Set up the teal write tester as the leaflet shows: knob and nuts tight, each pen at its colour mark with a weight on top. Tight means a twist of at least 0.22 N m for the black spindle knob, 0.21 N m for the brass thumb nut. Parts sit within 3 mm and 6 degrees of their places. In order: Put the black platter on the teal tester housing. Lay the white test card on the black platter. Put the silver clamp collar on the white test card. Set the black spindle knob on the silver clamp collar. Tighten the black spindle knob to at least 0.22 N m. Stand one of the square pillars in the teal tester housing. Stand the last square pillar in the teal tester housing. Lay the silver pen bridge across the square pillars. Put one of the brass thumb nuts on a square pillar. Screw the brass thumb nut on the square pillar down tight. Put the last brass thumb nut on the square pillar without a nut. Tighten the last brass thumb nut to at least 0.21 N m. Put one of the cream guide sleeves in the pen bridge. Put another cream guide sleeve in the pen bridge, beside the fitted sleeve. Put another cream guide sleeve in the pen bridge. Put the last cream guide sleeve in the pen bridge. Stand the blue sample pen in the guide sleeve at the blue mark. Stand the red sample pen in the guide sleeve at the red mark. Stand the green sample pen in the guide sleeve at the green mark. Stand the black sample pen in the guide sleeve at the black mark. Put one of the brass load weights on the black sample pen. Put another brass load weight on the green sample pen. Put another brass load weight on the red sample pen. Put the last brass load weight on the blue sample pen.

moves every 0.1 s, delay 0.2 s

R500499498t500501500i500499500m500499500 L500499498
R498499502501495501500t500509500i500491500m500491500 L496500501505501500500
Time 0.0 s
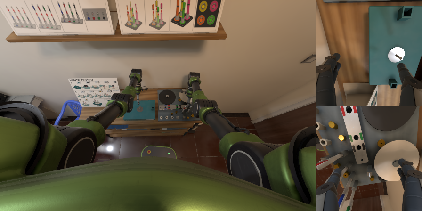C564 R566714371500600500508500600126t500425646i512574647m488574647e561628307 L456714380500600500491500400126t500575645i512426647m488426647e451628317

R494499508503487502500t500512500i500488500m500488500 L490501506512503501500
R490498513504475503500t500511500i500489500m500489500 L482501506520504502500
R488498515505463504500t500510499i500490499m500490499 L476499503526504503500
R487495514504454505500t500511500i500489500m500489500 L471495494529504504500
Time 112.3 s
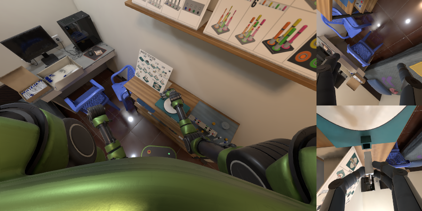C564 R510713387443572540439496421012t500485644i512514646m488514647e550651268 L391692318465582545487544411126t500575645i512426647m488426647e455653235

hold
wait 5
R502501498495500499500
R504504498489501498500
R505505499486501497500
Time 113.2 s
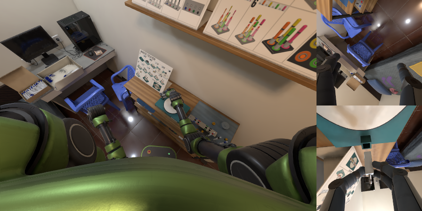C564 R510713387443572540439496421012t500485644i512514646m488514647e549651269 L391692318465582545487544411126t500575645i512426647m488426647e455653235

R505506499486501496500
R503507499490500497500
R502507500
R501506501
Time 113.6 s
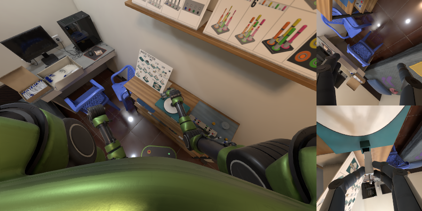C564 R511715386446579530438486423012t500485644i512514646m488514647e548649274 L391692318465582545487544411126t500575645i512426647m488426647e455653235

R501503503
R500501504
R500501503
R500503499504500500500
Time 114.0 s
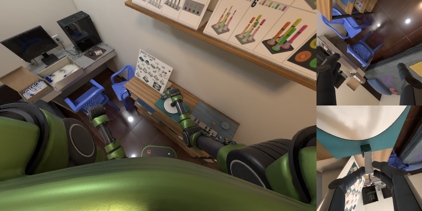C564 R512717387446580527438484423012t500485644i512514646m488514647e548648277 L391692318465582545487544411126t500575645i512426647m488426647e455653235

R501504495509500501500t500517493i500483492m500483493
R502505491514500501500
R502504490515500501500
R501503492511500501500
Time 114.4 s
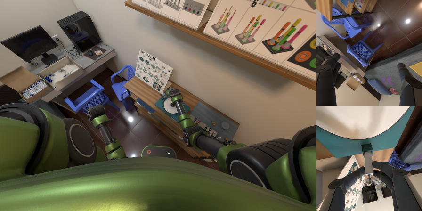C564 R512718387446578531438488422012t500485644i512514646m488514647e549650273 L391692318465582545487544411126t500575645i512426647m488426647e455653235

hold
hold
hold
hold
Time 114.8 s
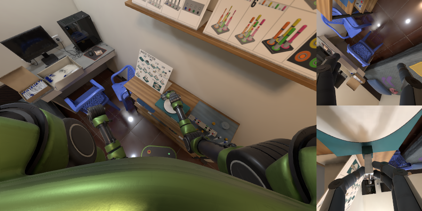C564 R512719385445573540438497422012t500485645i512514646m488514646e549651269 L391692318465582545487544411126t500575645i512426647m488426647e455653235

hold
R501499498
hold
R502499497
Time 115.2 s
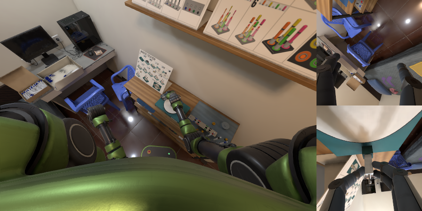C564 R512719385445573540438497422012t500485645i512514646m488514646e549651269 L391692318465582545487544411126t500575645i512426647m488426647e455653235

hold
hold
hold
R501507498
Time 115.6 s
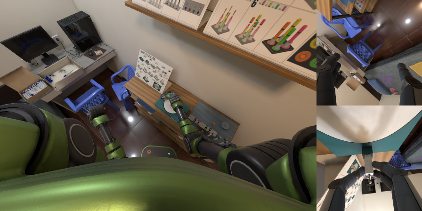C564 R512719385445573540438497422012t500485645i512514646m488514646e550651268 L391692318465582545487544411126t500575645i512426647m488426647e455653235

R501514497
R501514497
hold
hold
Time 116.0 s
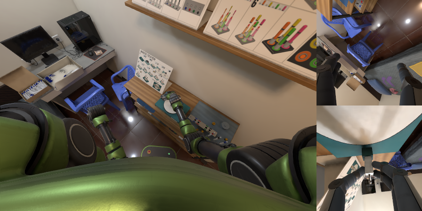C564 R512722385445573540438497422012t500485645i512514646m488514646e549651269 L391692318465582545487544411126t500575645i512426647m488426647e455653235

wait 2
Rt500513495i500488495m500488495
R501500498499501500500t500505499i500496499m500496499
Rt500499500i500501500m500501500
R501500498t500498500i500502500m500502500
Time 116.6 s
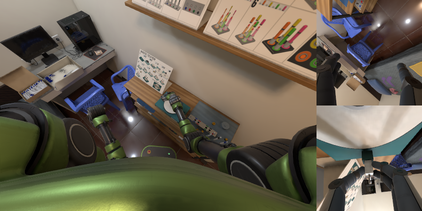C564 R512723385445573541438497422013t500484645i512514646m488514647e549651269 L391692318465582545487544411126t500575645i512426647m488426647e455653235

Rt500497500i500503500m500503500
Rt500497500i500504500m500504500
Rt500494500i500506500m500507500
Rt500495500i500505500
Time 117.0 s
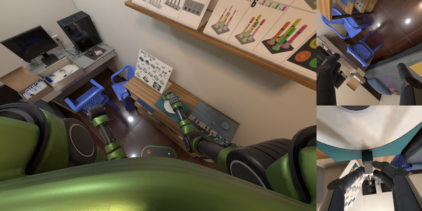C564 R512724384446574540437496422019t500481645i512517646m488517647e549651269 L391692318465582545487544411126t500575645i512426647m488426647e455653235

Rt500497500i500504500
hold
R500499500
hold
